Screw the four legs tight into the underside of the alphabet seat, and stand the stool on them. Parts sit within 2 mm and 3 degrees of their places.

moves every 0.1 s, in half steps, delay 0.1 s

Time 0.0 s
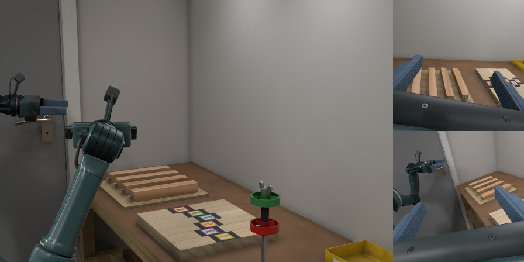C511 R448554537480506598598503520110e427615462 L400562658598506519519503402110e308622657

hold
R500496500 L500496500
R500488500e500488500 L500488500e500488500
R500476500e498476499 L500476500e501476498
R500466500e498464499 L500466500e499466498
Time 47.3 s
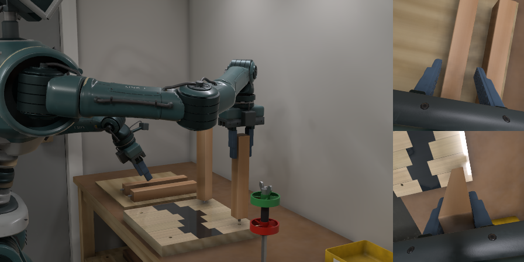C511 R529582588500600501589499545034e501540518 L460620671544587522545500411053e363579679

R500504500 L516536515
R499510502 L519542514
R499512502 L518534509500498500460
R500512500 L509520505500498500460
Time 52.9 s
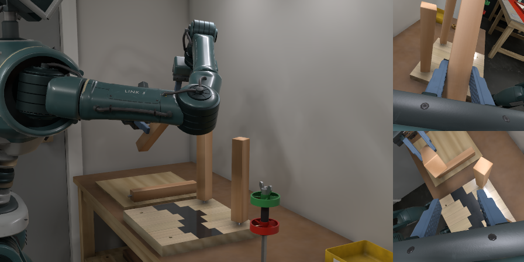C511 R494549613483582554598509518058e500542518 L468576644552531421417495444034e366576681

R454494528521472498500 L501490488498514493500
R457494525520474497500 L500492492497510495500
R466496517515478498500 L500494492497508495500
R478498512511486499500 L500496494499506496500
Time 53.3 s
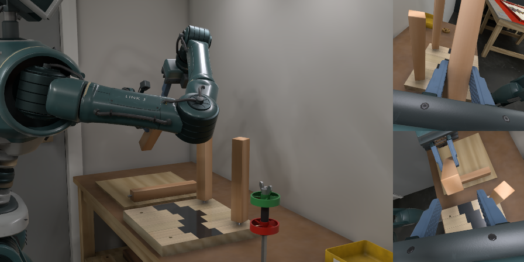C511 R484548619472574562592502539058e500547520 L468574642545528415412499453034e371578680

hold
R498500501502498501500
L500498500498500499500
R500500500
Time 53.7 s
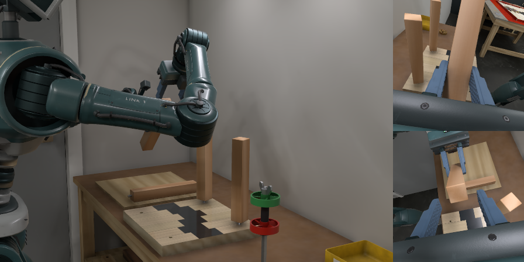C511 R481548621469571563589500545058e499548521 L468574641543527414411500455034e372578680

L500500500
hold
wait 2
R500502500
hold
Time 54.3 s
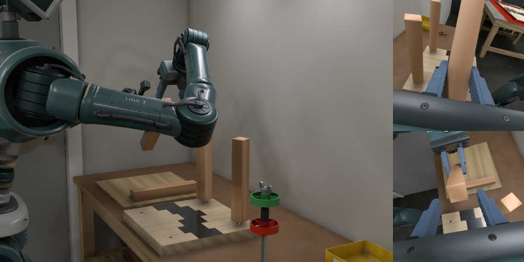C511 R481548621468571563589500545058e499548521 L469574641543526414411500455034e372579680

hold
hold
R493512510499498502500
R488524521
R483536530498498501500
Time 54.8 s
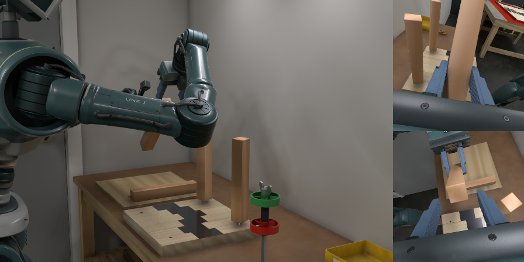C511 R481549622468571563589500545058e499549522 L469574641543526414411500455034e372579680

R480540534
R477540535
R480538534
R483532529
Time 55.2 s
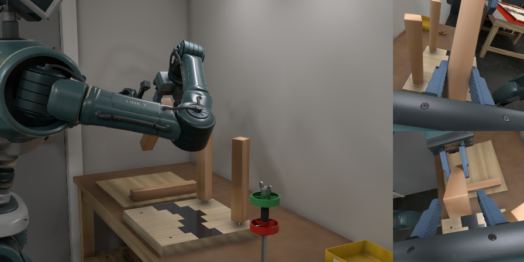C511 R477557629467571562589501546058e498552527 L469574641543526414411500455034e372579680

R488526521
R495514511
hold
R500500500
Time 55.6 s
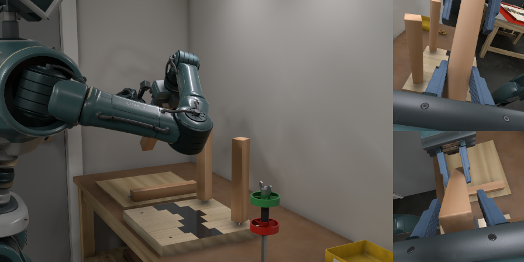C511 R474563633467571562589501546058e496555531 L469574641543526414411500455034e372579680

R498500499500500500460
R498500499500500500460
R500500500500500500460
R500500500500500500460
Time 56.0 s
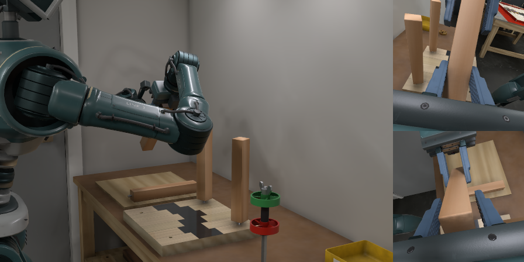C511 R474563633467571562589501546048e496555531 L469574641543526414411500455034e372579680

R500498500500500500462
hold
L500500500500500500524
R500500500
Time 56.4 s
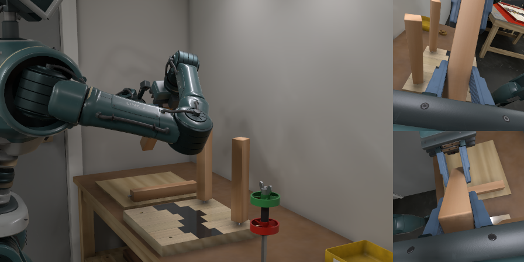C511 R474563633467571562589501546034e496555531 L469574641544526414411500455034e372579680

hold
hold
hold
hold
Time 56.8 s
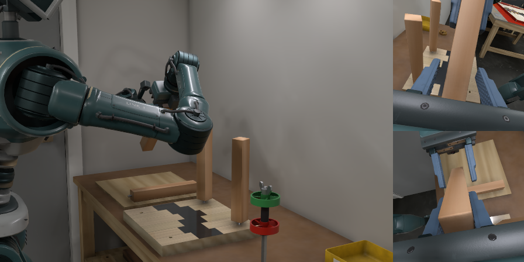C511 R474563633467571562589501546034e496555531 L469574641544526414411500455058e372579680

hold
R501500496496500499500 L498498501
R504504493491500495500 L496498505
R508510486484500489500 L495498511
R509514482479502486500 L493498517501496502500
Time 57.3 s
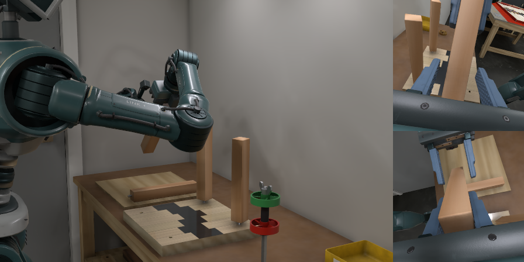C511 R475564632469575558589501546034e497553531 L468574642543526414411500455058e371578680

R507516477475502485500 L495502517502488507500
R500518471473500484500 L499508518504482509500
R483522464471500483500 L503516518504474514500
R468524460469500485500 L506520516505468518500
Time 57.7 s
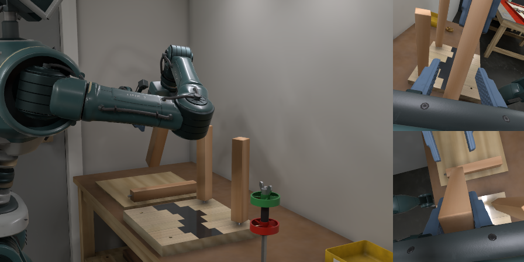C511 R475568627479588543589500545034e497547533 L468575646550530419416496446058e368576681

R455526454469500485500e496488520 L506522516507466519500
R452526451471500485500 L506522516507466519500
R450528450471500485500 L504522516507466519500
R449526452471500485500 L503522518505468518500
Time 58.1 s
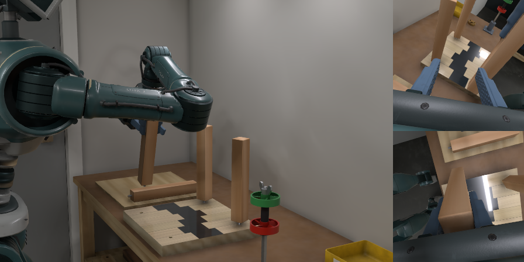C511 R466574617489597522589500545034e497544537 L469580649563542435433488427058e361572684

R453524455473500486500e492484529 L503522518505468518500
R460524459476500489500e496466522 L503522518505466518500
R471518471484500491500 L503522518507466519500
R484512483491500495500 L501522517507466519500
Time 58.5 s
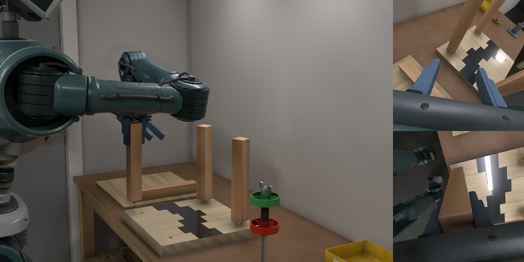C511 R457579608499600503589500545034e496539543 L470585653571553453454484413058e357566686

R492506493 L497522512505466518500
L492526506505466518500
L489528503507466519500
L485526500507466521500
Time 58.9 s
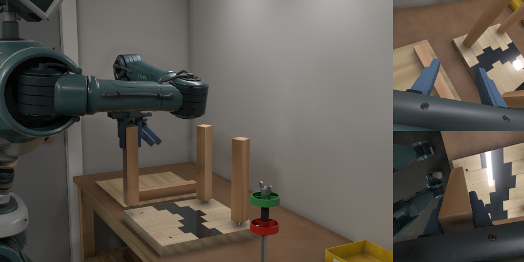C511 R455581607500600500589500545034e495538544 L469589655572563471476484404058e356564687

L484526497505466520500
L484526497505466518500
L484526497507466519500
L484524497507466519500
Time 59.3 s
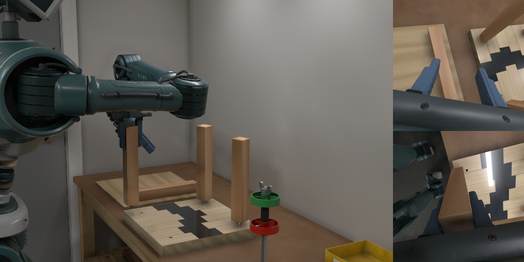C511 R455581607500600500589500545034e495538544 L466595654566575494505487401058e360568686

L482526497505466518500
L482526497505466518500
R500498500 L482526497505468518500
L484522497505470518500
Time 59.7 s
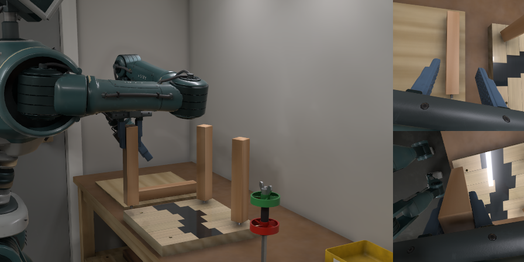C511 R455581607500600500589500545034e495538544 L462600654555583513531494405058e367575682

L486518498504478514500
L490510499504486509500
L494506500503492505500
hold
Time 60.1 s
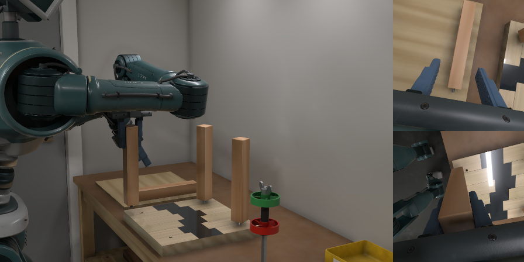C511 R455580607500600500589500545034e495538544 L460603654545587522545500411058e373579680

L501500498
R500498500498500499500
hold
hold
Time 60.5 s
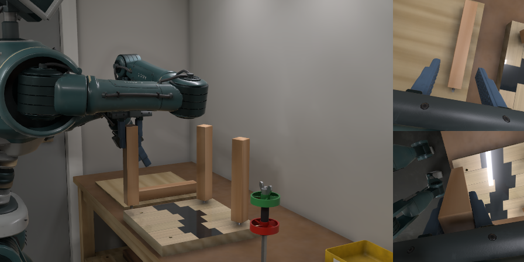C511 R455580607500600500589500545034e495538544 L460604654544587523545500411058e374580679

R506502502 L508516502
R513504504 L517536505
R521506506502498501500 L526558505
R525508507 L532568505499502502500
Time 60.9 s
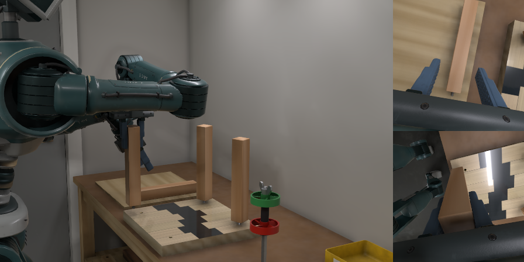C511 R457581608500600500589500545034e495538544 L462609654544587523545500411058e374581678

R523508507501498498500 L530562504
R517506505 L522544504
R510500503 L510524501
hold
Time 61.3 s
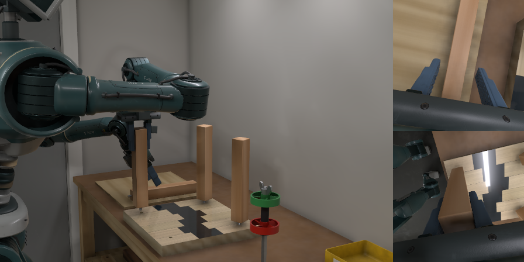C511 R461583609501600500589499546034e496539543 L468620655544587522545500411058e376584675

L500500500
hold
hold
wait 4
R500500500 L508518507498498499500
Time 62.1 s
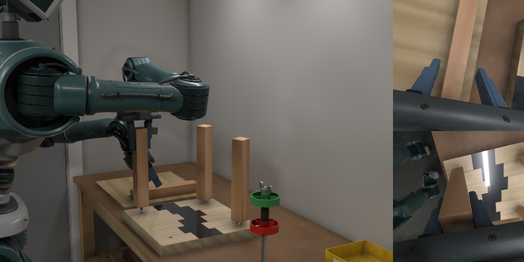C511 R461582609501600500589499546034e496539543 L468620655544587522545500411058e376585675

R499504502 L517536513
R499510502 L521542514
R500514500 L518534511501500498460
R500512500 L509520505501500498460
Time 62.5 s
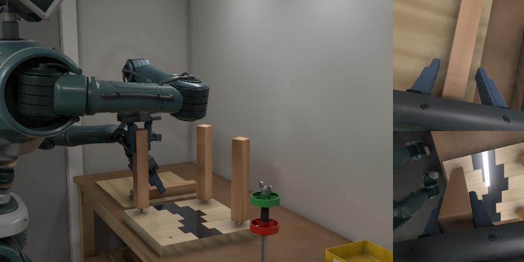C511 R461584609501600500589499546034e496539543 L472627657544587522546499411058e377586674

R500508500500494500500 L502508501500500500460
R500504500500464500500 L500500500500500500460
R500504500500430500500 L500500500500500500461
R502504501500412500500
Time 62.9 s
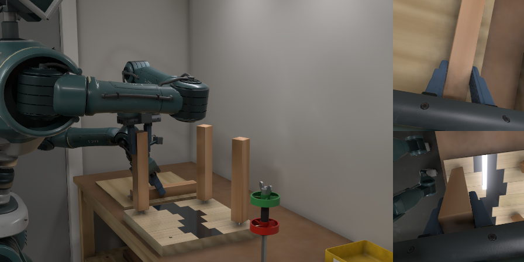C511 R461585609501600500579499561034e496540543 L472629658544587522546499411034e377587673

R502504501499408502500
R500502500498408501500 L502492501
R499502502498420499500 L502482501500502500500
R498502499500484500500 L502458499499506498500
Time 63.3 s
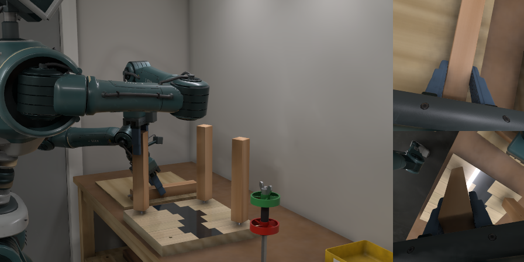C511 R462585609501600501526499597034e496539543 L472628658544587522545499411034e377587673

R499504498500554500500 L502440499498510493500
R499504498500592500500 L505424497497518489500
R501504498500602500500 L506420495496524486500
R501504498500602500500 L503428497496528484500
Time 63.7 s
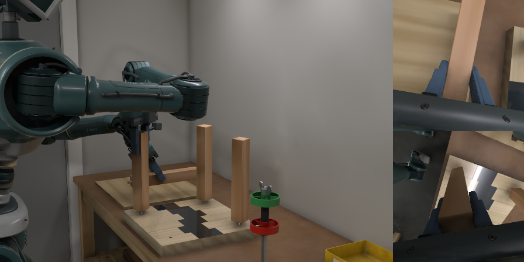C511 R461585609501600501559499581034e496539543 L473615657551585515536495407034e376583677

R499504498500602500500 L500442494495530482500
R499504498500602500500 L498452493495530482500
R499504498500602500500 L495456494495530482500
R498504499500602500500 L495458494495530482500
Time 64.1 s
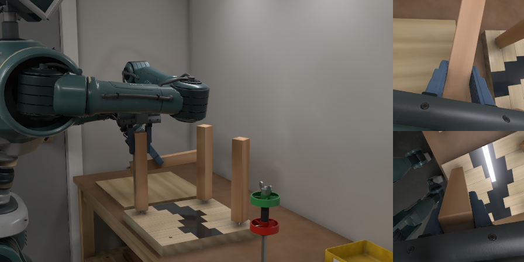C511 R461585609501600501598499522034e496540543 L472603656563578500514489402034e370576682

R498504499500604500500 L496460493494530484500
R500504500500604500500 L496460493494530484500
R500502500500596500500 L495460494495530482500
R500496500500562500500 L495460496495530482500
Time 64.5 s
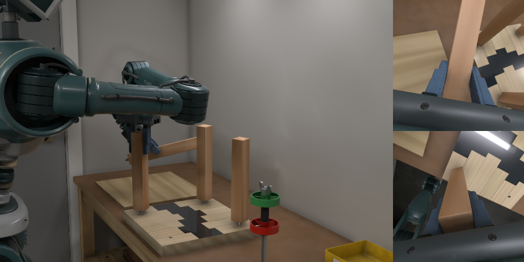C511 R461585609500600501587500451034e496541543 L471595654570569482490485402034e362568686

R500490500 L495462496494526484500
R500488500 L495470496495520488500
L497480497498512493500e493482504
L499488498499506496500
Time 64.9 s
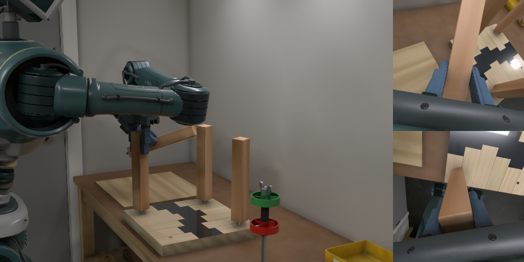C511 R461585609500600501577500436034e496542543 L470588653572561467471483406034e357562688

hold
hold
hold
hold
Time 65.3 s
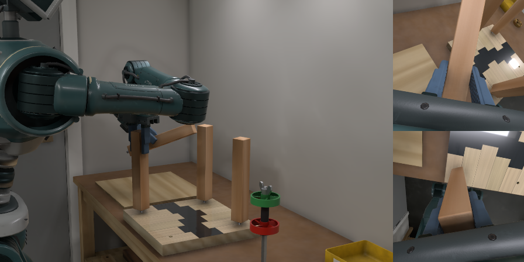C511 R461585609500600501577500436034e496541543 L470587653572560466470483406034e357561688

hold
L499500498
L497500497
L497500497
hold
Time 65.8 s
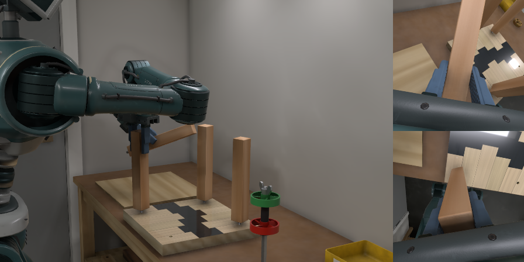C511 R461584609500600501577500436034e495541543 L470587653572560466470483406034e357561688

hold
R501496498501502498524 L501498498499504498500
R501500498e501506498 L499496496499506496500
Re498510501 L499494496499506496500
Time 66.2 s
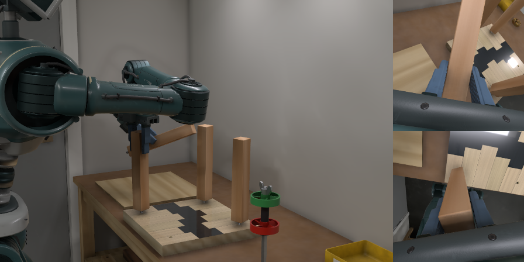C511 R461584609501600501577500436037e496541543 L470587653572560465469483407034e356561688

R498502499 L500494494499508496500
R499488502502496501500 L500492492498512493500
R500474500504494499500e506470495 L500492492496514493500
R502450501506490500500e509444490 L500488492496516491500
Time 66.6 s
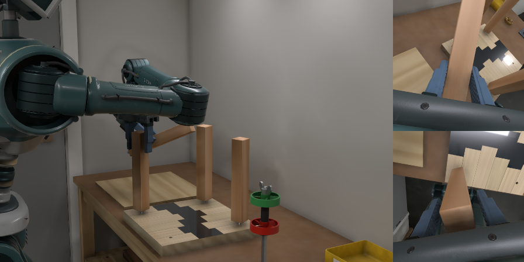C511 R461583609501600502577500437058e495542543 L470586651572556459461484410034e356561688

R501432502511484499500 L499486489496516491500
R507426506515480498500 L499488487497516489500
R512434508517476499500 L499488487497518489500
R519444512519474499500 L499488489496518491500
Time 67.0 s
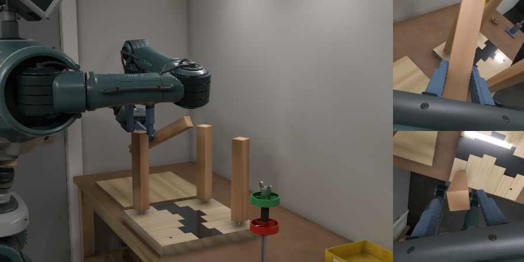C511 R462569610502599511584504447058e497532540 L470584649570550449449485415034e356563687

R523454513521470498500 L499488489496518491500
R525460514521470498500 L499488489496516491500
R525460514523470498500 L499490487496516491500
R525460514523470498500 L499488487497518489500
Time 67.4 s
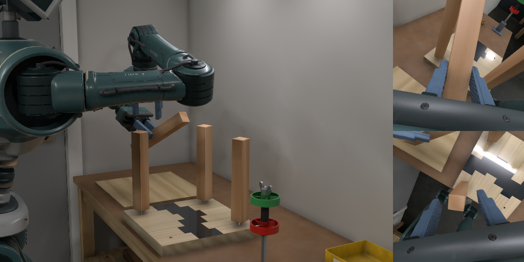C511 R467559612499597526594510467058e499530535 L469581647566544439438487423034e358565686

R523462513523468498500 L499488489497518489500
R521470512521470498500 L499488489496518491500
R522478511521470498500 L499488489496518491500
R520486510523470498500 L499488489496518491500
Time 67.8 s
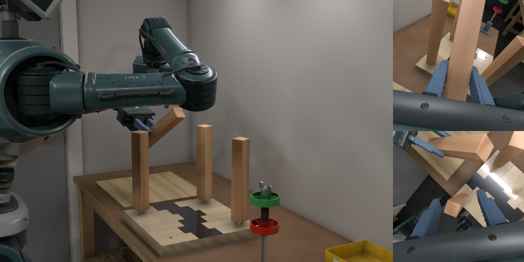C511 R472552615493591541599511491058e500531529 L469579644560538429427490433034e360569685

R518492511523470498500 L499488489496516491500
R518496511523468498500 L497488489496516491500
R518496511523468498500 L496488491497516489500
R518496509521470498500 L498490491496516491500
